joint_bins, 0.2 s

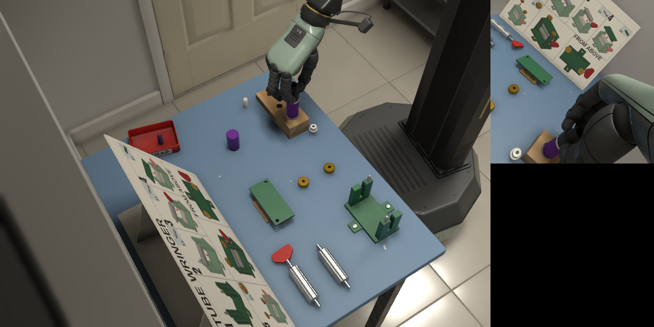R joints -15 -1 113 2 -76 -2, 541 150 126, 0 1 -100, 95 30 0, 19, tips 18 36 148, 30 72 149, 8 75 149, -13 52 67. Torso joints 832. Base. Camera 900 868 1036, -17 -53 -83, -93 37 -4

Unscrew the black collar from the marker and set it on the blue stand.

111 128 128 88 122 188 8 129 128 128 128 128 128 128 128 128 128 128 128 128 128 128 128
